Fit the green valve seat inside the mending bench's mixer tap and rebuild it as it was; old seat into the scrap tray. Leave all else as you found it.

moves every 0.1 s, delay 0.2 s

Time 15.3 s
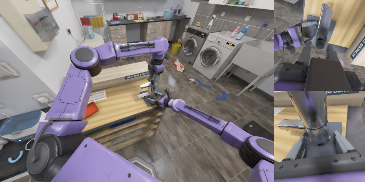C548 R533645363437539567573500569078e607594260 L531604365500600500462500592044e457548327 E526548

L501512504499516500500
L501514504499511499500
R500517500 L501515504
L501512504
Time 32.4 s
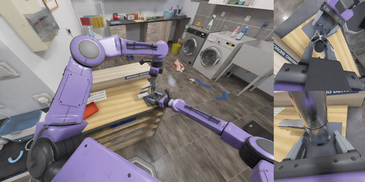C548 R533645363437539567573500569078e607594259 L531608365499600500444499417035e462538321 E526548

L500503503499577499500
L500502503499578499500
L500502503499578499500e491520511
L501502503499577500500
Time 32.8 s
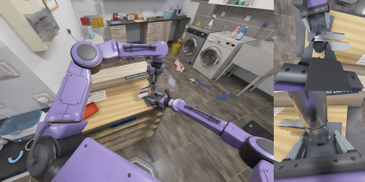C548 R533645363437539567573500569078e607594259 L531608365500600500400500496035e459544325 E526548

L501502504500577500500
L501502504499577500500e495522509
L501502504499577500500
L501503503499576500500
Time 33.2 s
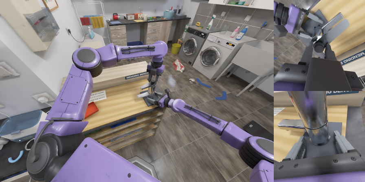C548 R533645363437539567573500569078e607593260 L531608365500600500430500571035e457550328 E526548

L501503504499571500500
L501503503499552500500
hold
hold
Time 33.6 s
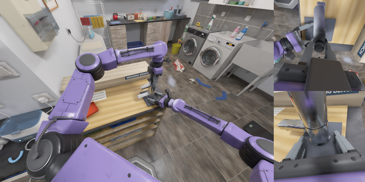C548 R533645363437539567573500569078e607594259 L531608365499600500488500599035e456556330 E526548

L500502503500504500500
hold
hold
hold
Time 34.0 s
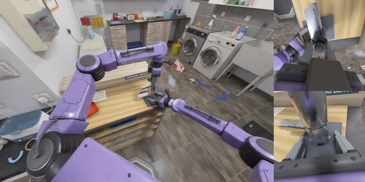C548 R533645363437539567573500569078e607594260 L531608365499600500499500600035e456557330 E526548

L501502503500478500485e500497499
L501502503500455500500
L501502503500436500500
L501502503500427500500e503483494
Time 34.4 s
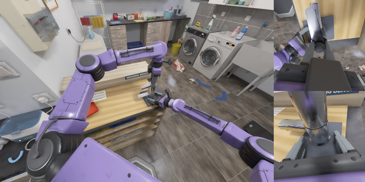C548 R533645363437539567573500569078e607594260 L531608365500600500482500598025e455556330 E526548

L501502504500424500500
L501502504500423500500
L501502504500423500500
L501502504500423500500e506480491
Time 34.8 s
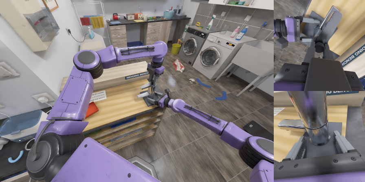C548 R533645363437539567573500569078e607593260 L531608365500600500418500557025e457550328 E526548

L501502504500422501500e507481490
L501502504500422501500e508482490
L501502504500422501500e510482489
L500502504500423501500
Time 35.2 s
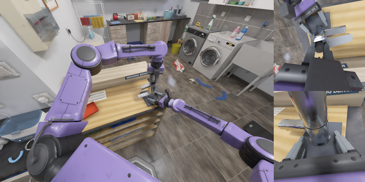C548 R533645363437539567573500569078e607594260 L531608365500600499403500477025e459544325 E526548

L500502504500423501500
L500502504500423501500
L500501503500422501500
L500501503500422501500e515483485
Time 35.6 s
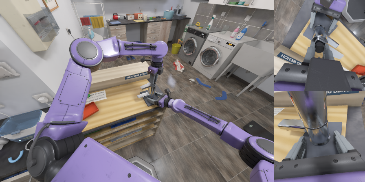C548 R533645363437539567573500569078e607594260 L531608365501600500451500413025e462538321 E526548

L500501503500422501500
L500501503500423501500
L500501503500423501500
L500501503500423501500
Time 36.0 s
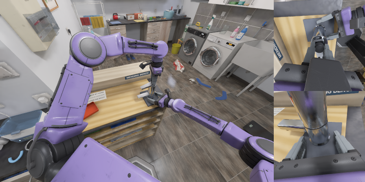C548 R533645363437539567573500569078e607594259 L531608365501600500533500405025e467533316 E526548

L500501503499423501500e519491484
L500501503499422501500
L500501503500422500500
L500501503500422501500
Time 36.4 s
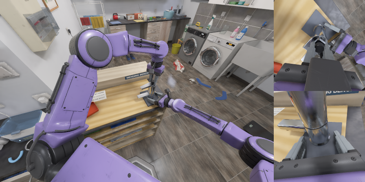C548 R533645363437539567573500569078e607594259 L531608365500600500592500460025e473529311 E526548

L500501503500423501500
L501500503500423501500
L501500503500423500500
L501499503500423500500e517499485
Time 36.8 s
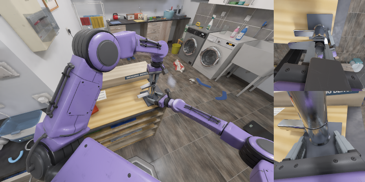C548 R533645363437539567573500569078e607594259 L531608365500600500591500541025e480528305 E526548

L501498503500424500500
L501498503500428500500
L501498503500448500500
L501498503501469500500
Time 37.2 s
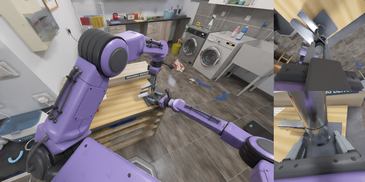C548 R533645363437539567573500569078e607593259 L531608365500600499532501595025e485527301 E526548

hold
L501498504500496500500
hold
hold
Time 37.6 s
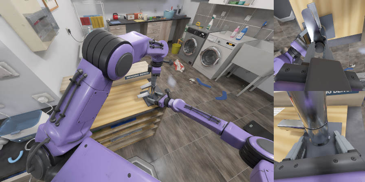C548 R533645363437539567573500569078e607593259 L531608365500600500506500600025e487528299 E526548

hold
L501499503500522500510
L501499503500544499500
L501500503500564499500
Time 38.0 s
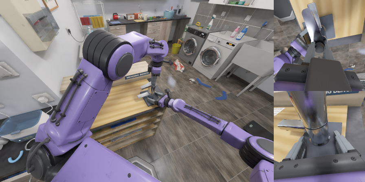C548 R533645363437539567573500569078e607593259 L531608365499600499509501600027e487528299 E526548

L500505503499573500500
L500506503499576500500
L500505504499577500500
L500504503499577500500
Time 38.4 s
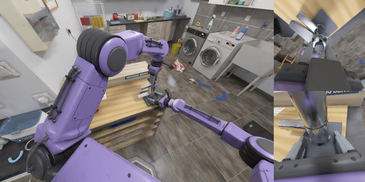C548 R533645363437539567573500569078e607593260 L531607365500600500579500561035e482527303 E526548

L500503503499578500500e478504518
L501502503499578500500
L501502503499578500500
L501502504500577500500
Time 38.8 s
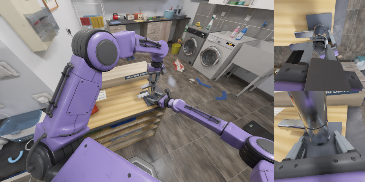C548 R533645363437539567573500569078e607594260 L531608365500600500600500493035e476528309 E526548

L501502504500577500500
L501502503499577500500e479512518
L500502503499577500500
L501502504499577500500
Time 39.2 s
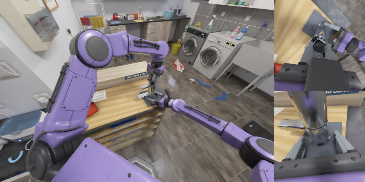C548 R533645363437539567573500569078e607594260 L531608365500600500562500421035e470531314 E526548

L500502504499577500500
L501503504499577500500
L501502503499577500500e485518515
L501503503499577500500
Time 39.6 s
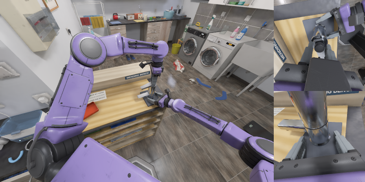C548 R533645363437539567573500569078e607594259 L531608365500600500483500401035e464536319 E526548

L500502503499577500500
L500502504499577500500
L501502503499577499500e488520513
L501503503499578499500
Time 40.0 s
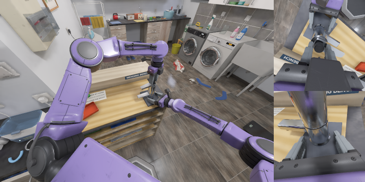C548 R533645363437539567573500569078e607594259 L531608365499600500411499455035e460541323 E526548

L501503503499578499500
L501503504499577500500
L501502503500577500500e494521509
L501502503500577500500
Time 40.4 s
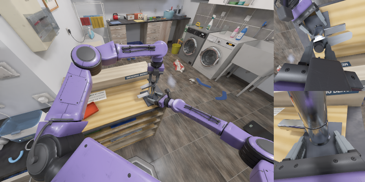C548 R533645363437539567573500569078e607594259 L531608365500600500404500526035e458547327 E526548

L501502503499577500500
L500502504499576500500
L500502504499571500500e497520507
L501503503499552500500
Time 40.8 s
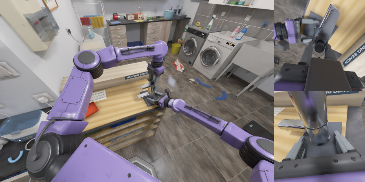C548 R533645363437539567573500569078e607593260 L531607365500600500454500589035e456553329 E526548

L501503503499531500500
hold
hold
hold
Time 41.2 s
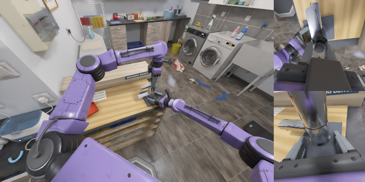C548 R533645363437539567573500569078e607594260 L531608365500600500498500600035e456557330 E526548

hold
L501502503500478500485
L501502503500456500500
L501501503500436500500
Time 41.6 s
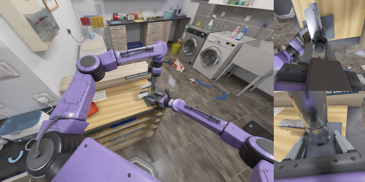C548 R533645363437539567573500569078e607594260 L531608365500600500496500600027e456557330 E526548

L501501503500428500500e502482494
L501501503500424500500
L501501504500423500500
L501501504500422501500
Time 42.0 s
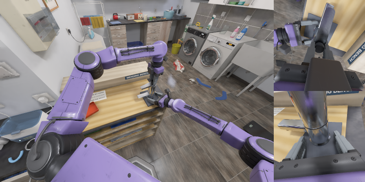C548 R533645363437539567573500569078e607594259 L531608365500600500424500565026e456552328 E526548

L501501504500422501500e506481490
L501501504501423501500e507481490
L500501504501423501500e507482490
L500501504501423501500
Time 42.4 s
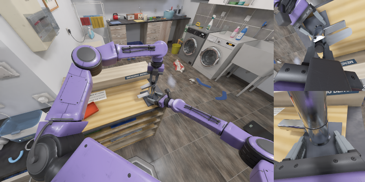C548 R533645363437539567573500569078e607594260 L531608365500600499400500498026e458545326 E526548

L500501504500422500500
L500501504500422501500
L500501504500422501500e513482486
L500501503500423501500e514483486
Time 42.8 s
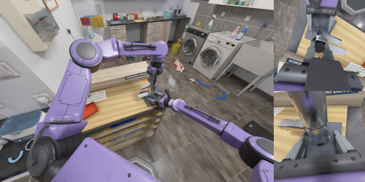C548 R533645363437539567573500569078e607594260 L531608365501600500434500425026e461539322 E526548

L500501503500423501500
L500501503500423501500
L500501503500422501500
L500501503500422501500
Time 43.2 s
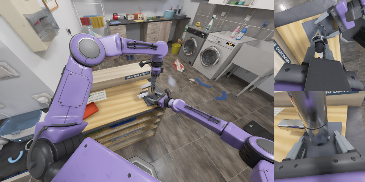C548 R533645363437539567573500569078e607594259 L531608365500600500511500401026e465534317 E526548

L500501503500422501500e518489484
L500501503500423501500
L500500503500423500500
L500500503500423500500
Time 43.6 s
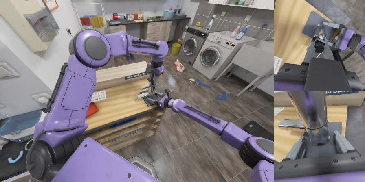C548 R533645363437539567573500569078e607594260 L531608365500600500582500442026e471530312 E526548

L500500503500423500500
L501501503500423500500
L501501504500423500500
L501501504500422500500
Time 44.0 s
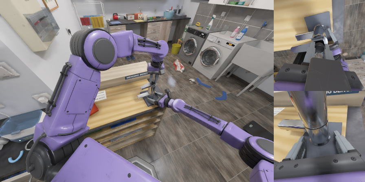C548 R533645363437539567573500569078e607594260 L531607365500600500598500521026e478527307 E526548

L501500504500423500500
L501500503500424500500
L501500503500429500500
L501501503500448500500
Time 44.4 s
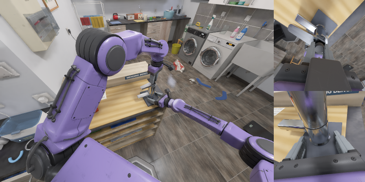C548 R533645363437539567573500569078e607593260 L531607365500600500550500586026e484527301 E526548

hold
hold
L500502504499496500500
hold
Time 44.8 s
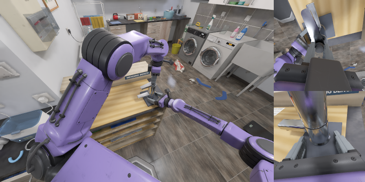C548 R533645363437539567573500569078e607594260 L531607365500600500508500600026e487527299 E526548

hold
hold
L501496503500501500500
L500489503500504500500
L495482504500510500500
